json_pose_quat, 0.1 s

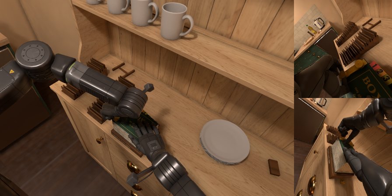R 393 -148 65, 18 21 -96, 59 76 27, 30, tips 56 104 74, 27 144 97, 4 153 102, -18 145 97, -40 123 85. L 433 4 108, 0 0 -100, -15 -99 0, 11, tips 17 -27 106, 18 -62 108, 6 -44 74, -10 -40 65, -21 -39 59. Base. Camera 120 -296 726, 57 31 -76, 51 -86 3
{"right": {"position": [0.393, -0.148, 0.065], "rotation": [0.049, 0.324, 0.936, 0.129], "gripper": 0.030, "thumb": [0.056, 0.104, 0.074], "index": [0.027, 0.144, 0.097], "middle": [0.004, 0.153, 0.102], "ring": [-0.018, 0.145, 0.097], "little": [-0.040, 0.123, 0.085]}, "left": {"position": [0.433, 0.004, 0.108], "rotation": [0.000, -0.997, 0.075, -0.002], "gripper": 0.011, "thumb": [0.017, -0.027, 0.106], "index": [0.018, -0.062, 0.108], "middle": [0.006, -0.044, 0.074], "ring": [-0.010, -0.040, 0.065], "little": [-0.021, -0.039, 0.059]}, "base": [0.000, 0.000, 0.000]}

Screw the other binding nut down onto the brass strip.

{"right": {"position": [0.391, -0.150, 0.053], "rotation": [0.034, 0.328, 0.939, 0.099], "gripper": 0.015, "index": [0.026, 0.143, 0.098], "middle": [0.005, 0.129, 0.122], "ring": [-0.018, 0.145, 0.098], "little": [-0.040, 0.122, 0.086]}, "left": {"position": [0.433, 0.004, 0.109], "rotation": [0.000, -0.993, 0.118, -0.002], "gripper": 0.000, "thumb": [0.017, -0.030, 0.105], "index": [0.018, -0.058, 0.106], "middle": [0.006, -0.044, 0.071], "ring": [-0.010, -0.040, 0.063], "little": [-0.020, -0.040, 0.056]}}
